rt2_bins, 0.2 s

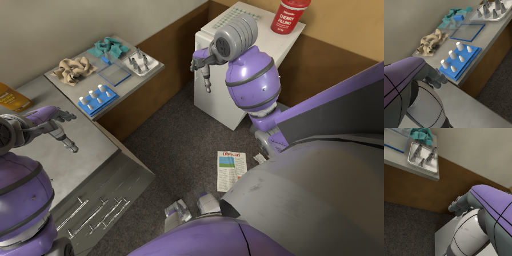R 418 -227 1026, 1 0 -100, 100 0 1, 96, tips 15 -12 123, 21 106 124, 4 106 125, -13 107 122. L 398 221 1015, 1 -1 -100, -100 0 -1, 96, tips 15 12 123, 21 -106 124, 4 -106 125, -13 -107 122. Base. Head -26 63. Camera 74 -26 1401, 41 -20 -89, -43 -90 0

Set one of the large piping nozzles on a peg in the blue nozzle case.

0 128 128 128 128 128 128 0 128 128 128 128 128 128 128 128 128 128 128 128 128 128 128 128 128 128 0 128 128 128 128 128 128 128 128 128 128 128 128 161 112 145 128 128
